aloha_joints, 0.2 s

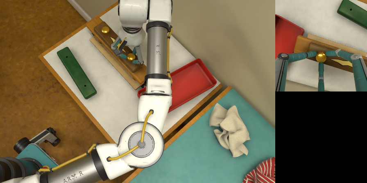R joints 101 32 -89 70 -88 95 148, 653 -134 138, 0 0 -100, 34 94 0, 29, tips 0 -21 198, 18 10 199, -18 10 199. Torso joints 279. Camera 314 -411 1018, 27 18 -94, 64 -76 3
[1.757, 0.553, -1.549, 1.217, -1.527, 1.662, 2.589, 0.17, 0.000, -0.021, 0.198, 0.018, 0.010, 0.199, -0.018, 0.010, 0.199, 0.279]

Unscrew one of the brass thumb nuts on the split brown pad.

[1.756, 0.554, -1.549, 1.215, -1.527, 1.661, 2.635, 0.13, 0.000, -0.018, 0.200, 0.016, 0.009, 0.200, -0.015, 0.008, 0.200, 0.279]
